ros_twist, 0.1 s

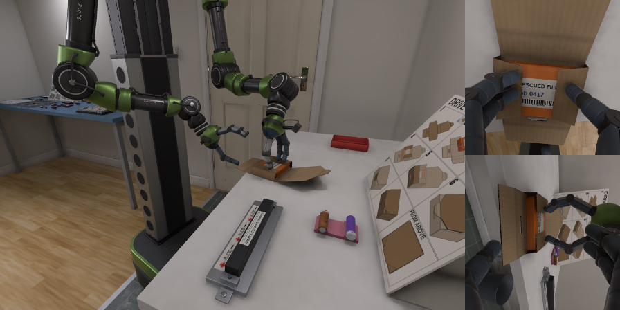R 365 12 63, 92 28 -27, 26 8 96, 100, tips 0 -59 146, 12 58 147, -12 58 147. L 503 29 44, 10 2 -99, -1 -100 -2, 54, tips 0 36 146, 12 -35 147, -12 -36 146. Base. Camera 828 -599 355, -58 72 -38, 78 62 -2

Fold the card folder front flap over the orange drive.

right_twist: {linear: {x: 0.000, y: 0.000, z: 0.000}, angular: {x: 0.00, y: 0.00, z: 0.00}}
right_gripper: {position: 0.100}
right_thumb: {thumb_x: 0.000, thumb_y: 0.000, thumb_z: 0.000}
right_index: {index_x: 0.000, index_y: 0.000, index_z: 0.000}
right_middle: {middle_x: 0.000, middle_y: 0.000, middle_z: 0.000}
left_twist: {linear: {x: 0.000, y: 0.000, z: 0.000}, angular: {x: 0.00, y: 0.00, z: 0.00}}
left_gripper: {position: 0.055}
left_thumb: {thumb_x: 0.000, thumb_y: 0.000, thumb_z: 0.000}
left_index: {index_x: 0.000, index_y: 0.000, index_z: 0.000}
left_middle: {middle_x: 0.000, middle_y: 0.000, middle_z: 0.000}
cmd_vel: {linear: {x: 0.000, y: 0.000}, angular: {z: 0.00}}
